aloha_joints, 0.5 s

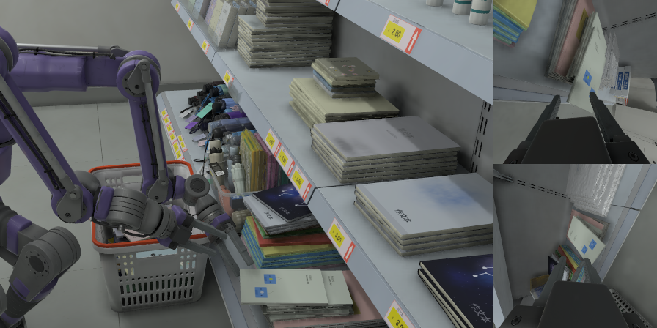R joints -29 55 144 39 34 33, 515 266 277, 43 71 -56, -29 -48 -83, 34. L joints 36 80 163 62 53 14, 488 435 107, 78 -22 -58, 56 -15 81, 57. Torso joints 18. Camera 1156 -722 1040, -45 78 -43, 86 51 3
[0.625, 1.400, 2.837, 1.080, 0.930, 0.244, 0.71, -0.504, 0.960, 2.506, 0.672, 0.596, 0.568, 0.43, 0.018]

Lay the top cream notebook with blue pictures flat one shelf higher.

[0.586, 1.437, 2.787, 1.064, 0.892, 0.261, 0.71, -0.504, 0.960, 2.506, 0.673, 0.596, 0.568, 0.43, 0.018]
